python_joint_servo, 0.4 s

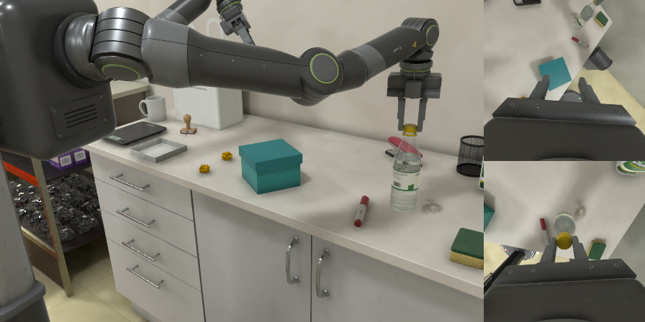R joints 56 50 37 32 -103 -36, 601 -602 219, 1 0 -100, 18 -98 1, 31. L joints 82 -13 46 40 -103 162, 622 -171 369, -5 -54 -84, -88 -38 30, 58. Torso joints 862. Camera -450 -821 571, 77 51 -39, 53 -84 -5
right.servo_j([0.970, 0.869, 0.640, 0.562, -1.795, -0.632])
right.gripper.move(0.031)
left.servo_j([1.425, -0.228, 0.800, 0.697, -1.790, 2.829])
left.gripper.move(0.058)
torso.move(0.862)

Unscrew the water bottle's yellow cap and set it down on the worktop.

right.servo_j([0.970, 0.864, 0.626, 0.560, -1.787, -1.529])
right.gripper.move(0.024)
left.servo_j([1.429, -0.228, 0.792, 0.698, -1.786, 2.827])
